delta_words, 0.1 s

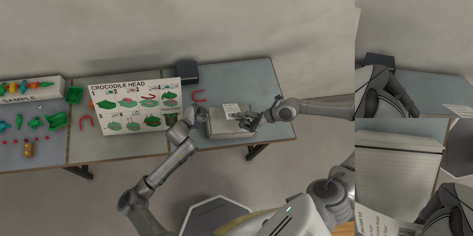R 251 1048 448, -92 19 33, 4 91 -42, 0, tips 17 43 134, 18 55 136, 7 48 68, -11 46 61. L 122 1062 467, 75 64 15, 19 0 -98, 5, tips 16 -35 134, 17 -65 135, 7 -47 80, -11 -43 71. Base. Camera 1209, -2 92 39, 100 2 0

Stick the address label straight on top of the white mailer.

R right 2 down 22 near 3 tipnear 1 ccw 1 tipright 1t501508497i501492497m500500500r500500500 L right 37 down 12 away 11 tipaway 0 open 1t501500500i500500501m500500500r500500500 B500500500
